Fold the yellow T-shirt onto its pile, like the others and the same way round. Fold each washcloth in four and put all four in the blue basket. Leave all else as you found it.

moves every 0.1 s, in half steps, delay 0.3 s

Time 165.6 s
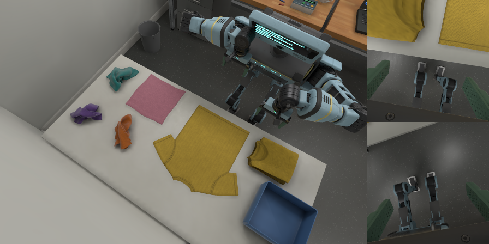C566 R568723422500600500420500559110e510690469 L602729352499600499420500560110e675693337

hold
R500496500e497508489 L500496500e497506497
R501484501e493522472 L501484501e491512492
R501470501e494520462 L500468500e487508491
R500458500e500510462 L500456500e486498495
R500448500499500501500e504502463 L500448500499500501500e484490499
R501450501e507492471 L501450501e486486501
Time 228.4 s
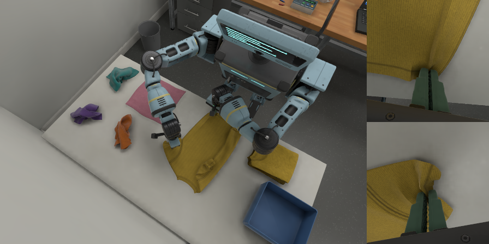C566 R486771337498600501463498593005e463693407 L545773385497600502422497563002e586711318

R519464482504484507500 L508486494507500507500
R523466481507484507500 L510486493507500510500
R525466479507482507500 L511486491509500511500
R530470476506480508500 L511486491509500511500
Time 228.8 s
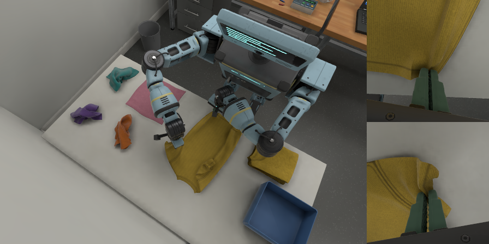C566 R489763335494600504454494589005e466689404 L546770384492599506423490563002e590711314

R533472473506478508500 L512488490509500511500
R534474472507478510500 L514490488510500512500
R536478470507476510500 L515492487512500511500
R538484467507476510500e551484454 L517494488512500511500
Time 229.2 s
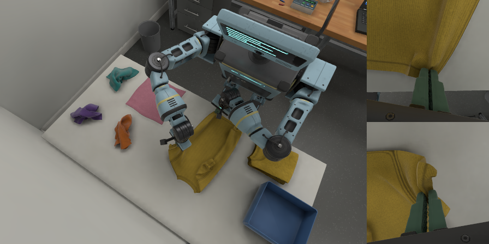C566 R494755330488599507443487581005e472685397 L548767382485598512424480562002e597711309

R538488467509476511500e552492456 L517494488512500514500
R540494469509476511500e554498457 L517496488512500514500
R541502467507476510500 L517500488512500514500
R538504467507476510500 L515502487510500512500
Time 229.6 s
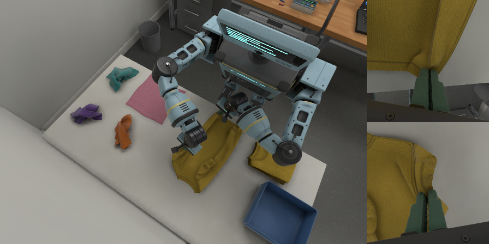C566 R503750324479597510431478569005e481682387 L551765379476595520426469560002e608713304

R537508469507476510500 L514502488510500512500e559508487
R536514470507476510500 L514504488510500512500
R533520473507478510500 L515506490510500512500
R530524476506480508500 L514510491510498512500
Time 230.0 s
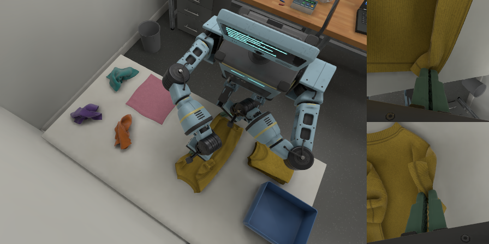C566 R511750317470595511421469553005e493682378 L555764376467590528430456557002e621717300

R529526478506480508500 L511510491509498511500
R525530479506482508500 L510510493507500510500
R522532482506484505500 L508512494506500508500
R519532485504484504500 L508512494506500508500
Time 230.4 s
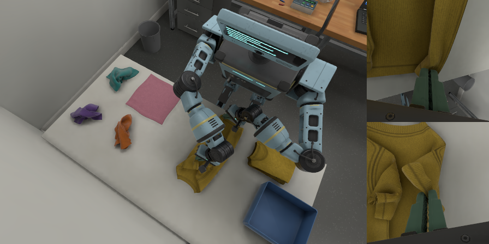C566 R519754311462592511416460537005e505686372 L558766374458584535435446553002e634720299

R515532487503484506500 L507512496506500508500
R512532490503488506500e521536492 L506512497507500507500
R510532493503490506500e514546494 L503512497506500505500
R507532496504490504500e511542497 L503512497504500504500
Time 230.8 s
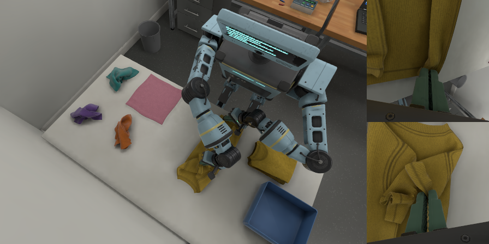C566 R524761307456589510414455524005e513692368 L560768372453579538438439550002e643723299

R504530496503492503500e510536498 L501512499503500506500
R503518497500494503500e504524498 L501508499
Re500508500
R500500500500500500500
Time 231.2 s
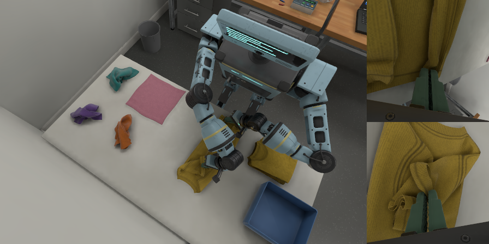C566 R526768305452587509414451516005e517700367 L561771372449575542441434547002e649726300

hold
R500502500
hold
R504500501
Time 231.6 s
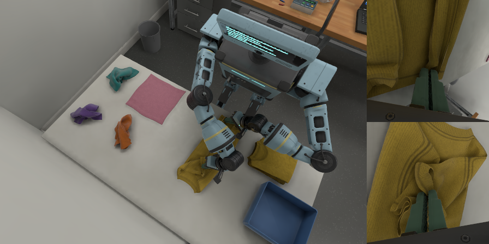C566 R526770305451587508414450513005e518703367 L561772371448574542442433547002e650726301

R511500502500500497497
R517498505
R520498505500500497500e500506500
R520498505e501510501
R520500505500500497500e501510501
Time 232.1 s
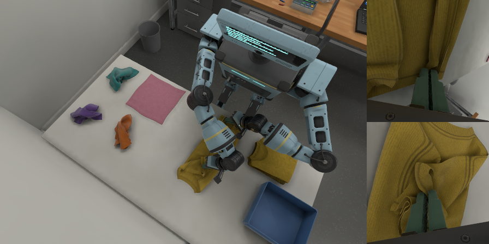C566 R528770305451587508414451514003e518703367 L561772371448574542442433547002e650726301

R519500504
R516500504
hold
hold
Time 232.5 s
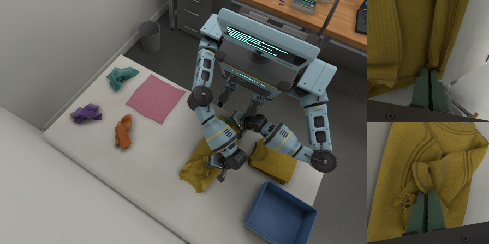C566 R532770306453588508413453514003e518704367 L561772371448574542442433547002e650726301

hold
hold
hold
hold
R494502495498500496509
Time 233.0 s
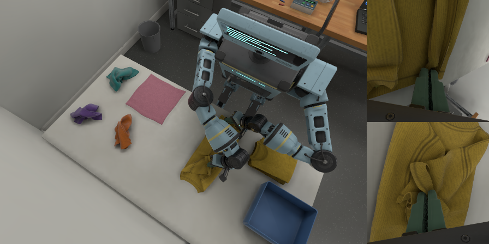C566 R534770307453588508413453514003e519705367 L561772371448574542442433547002e650726301

R485502486498500493490
R480502481498500490500 L500502500
R478502480498500487500 L501502499
R481502482498500490500 L501502499
R484502485498500493510 L501502499501500499510
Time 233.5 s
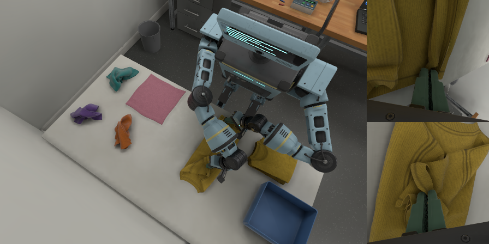C566 R532770305457590507411456514003e518705367 L561772371448574542442433547002e650726301

R493502490498500496509 L503500497501500499508
R500500494500500497517 L503498497500500500514
R504500496 L507500496
R504498496500500500511 L507498496499500499510
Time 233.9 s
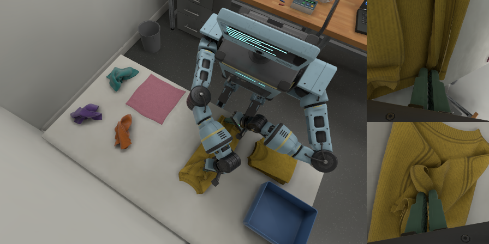C566 R528770301463593506408462515012e517705367 L561772371448574543442433546009e651726301

R503494497498500496500 L508498494496500496500
R503488497498500493500 L510494493493500490504
R503478500497504489500 L508482488488500483500
R504472501495508487504 L507472484485500481503
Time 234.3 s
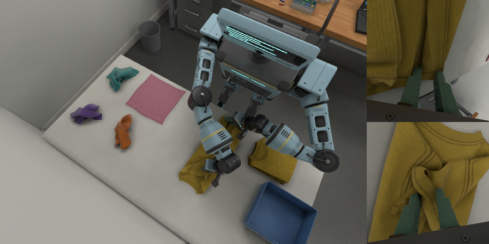C566 R529770300464593506408464515024e518705367 L562771370449575542442434547020e652725301

R501468501495508485500 L506466481484500479500
R503466503495508485500 L505466480484500479504
R503466503495510485500 L505466480484502479500e453444489
R502468504497510486504 L506466479484502479500
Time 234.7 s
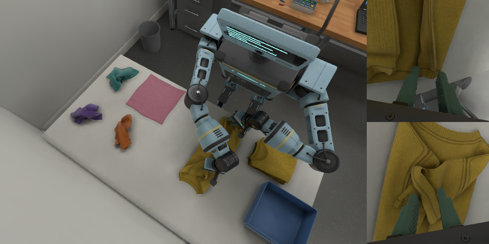C566 R529765300472596504406472519028e514703368 L564767367458584535434445552026e647720298

R495470517497510489500 L513468471487500485500
R486470530498512493504 L521468462491498489505
R479466543498514493500 L529464451491498489500
R475460550498516493504 L532458442491500486505
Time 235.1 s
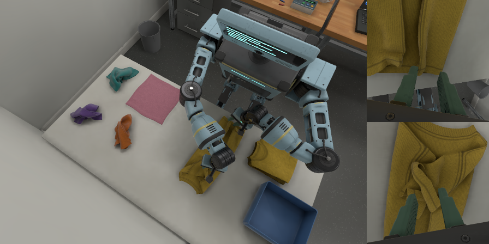C566 R530757301483599503405483526032e507700370 L566759363471593524428463558030e638708296

R469454556497518492500 L534452434490500485500
R468452561497520492504 L538448429488498483504
R467450562498522490500 L541446426487498482500e544452505
R468450561498522490504 L541446426487498482503e539452509
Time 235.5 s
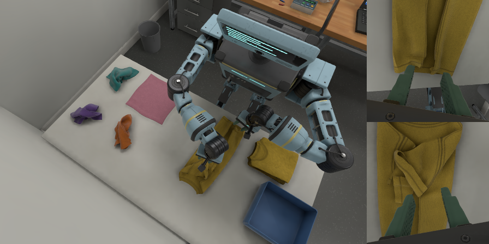C566 R525749311489599502408489537040e494696376 L572750351480596517424473560040e644700295

R470452559500520492500 L537448431487498485500
R472456553500518492500 L535454436488500486500
R478464545498514493500 L531462447491500486500
R481472535500512494500 L523470458492498488500
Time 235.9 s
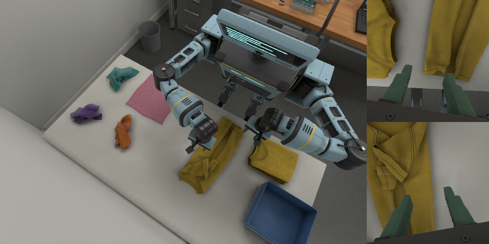C566 R518738324496600500414496552048e479692387 L581738335491599507421489560047e654690297

R489484520 L512482476
R496496507501502499503 L504496493497500497503
L501500499
hold
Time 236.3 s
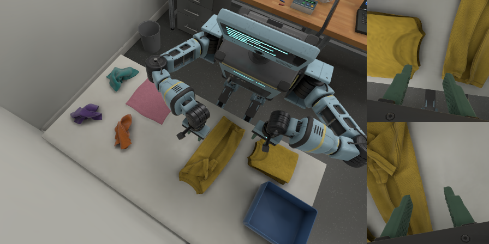C566 R513731333501600500420501560048e471690397 L587731325500600501420499560047e659685298

hold
hold
R506500505500506500500 L500502503501506501500
R512500514499514499500 L499502504500514503500
R515500519500518497500 L499502507500518503500
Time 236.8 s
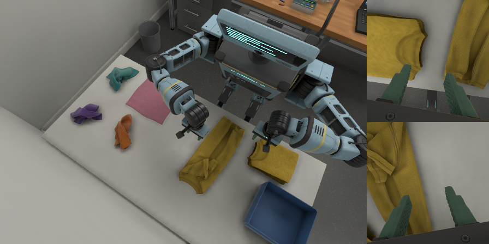C566 R513731334501600500420501560051e470690398 L587730324501600500420500560050e659684299

R518502522500520497497 L500502508500520503497
R519504523500522497500 L500504508500522503500
R521504525500524497500 L499506510500524503500
R522506526500526497500 L498510511500526503500
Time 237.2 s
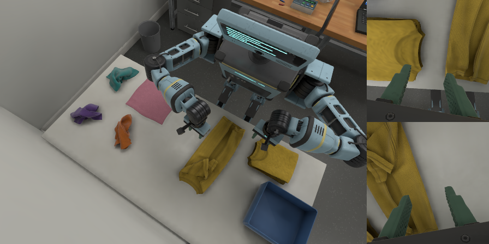C566 R515731337502600500427502568051e469690399 L587731326499600500427499568050e659685298

R522508529501528496500 L496510513500528503500
R524510530500530494500 L498512514500530503500e499504499
R525512532500532494497 L498514517500532503500e497506497
R527514533501532496500 L498516517500532503497e497508497
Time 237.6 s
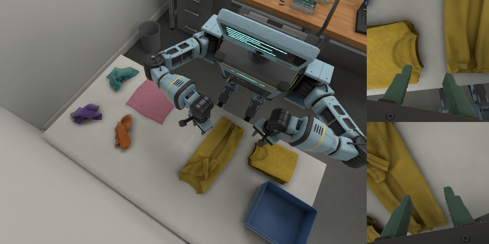C566 R520732343504600499441503581048e468690401 L587732328497600501441498581047e659687298

R528516532501532496500 L496520519502534504500e496512499
R528518532498534496500 L496522519502534504496e497514497
R527518533498536496500e493500510 L496522519500534503500e497514497
R528520534500536494500 L495524520499536504500
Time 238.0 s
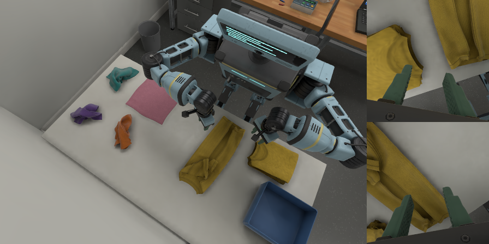C566 R526735350507600498463505593045e466692403 L586736331495600502463497593044e658688298

R529520533500536494496 L495526523500536506500
R529524533501536496500 L495528523502536504500
R528524532501534496500 L494526521502534504496
R527524530500534494500 L495526520500534503500
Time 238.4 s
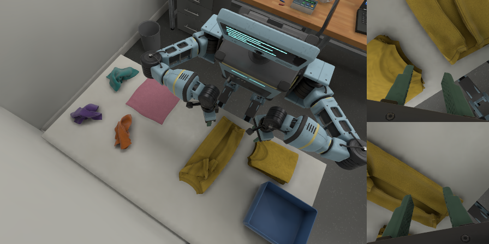C566 R532739357509599494489506599045e465692406 L585741336493600503489496599043e657691297

R527524530500534494500 L497528521500534503500
R529528527501532493500 L495530523499532504500
R533532523501530493497 L494530521499532504500
R535536519503530494500e509516484 L494532521499530504500e483514498
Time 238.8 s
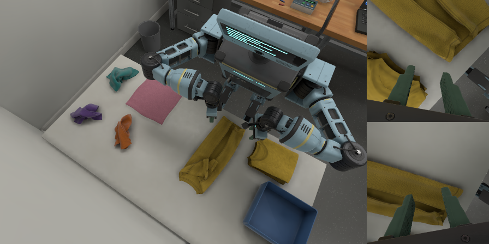C566 R538745364511599492516506598041e464695406 L584747341492599506516496599039e654696296

R536540514503528494500 L494534521499528504497
R536540511501526493500 L494536521499526504500
R537540510501524493500 L494536519499524504500
R533538509501522496500 L492532517499522504500
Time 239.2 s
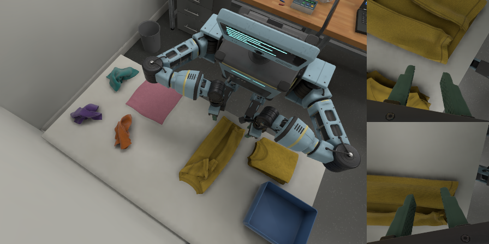C566 R545752368513599490539504592038e466699404 L583754346490599507539497592038e651700296

R531536507501522496497 L495530517500520503500
R527534506501520496497 L496528516499518501500
R523528505500514497500 L496524513499516501500
R514516502500508497500 L496514507500510503500
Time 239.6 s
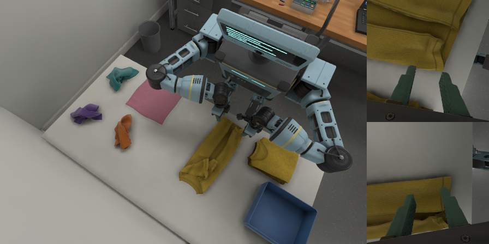C566 R553761370515598489555501583038e469706399 L581761350489599508555499583036e647705296

hold
hold
hold
hold
